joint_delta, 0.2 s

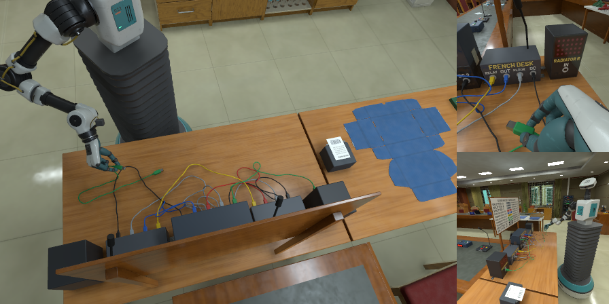R joints -37 48 125 -9 -47 118, 364 -370 146, 51 34 -79, 55 -84 0, 1, tips 18 35 124, 16 57 125, 6 45 63, -10 43 56, -22 42 51. Torso joints 433. Base. Camera 944 -455 1231, -25 38 -89, 72 69 8

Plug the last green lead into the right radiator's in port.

R530480475478432560499t502530486i506470484m500500501r500500500l501500501 B500500500
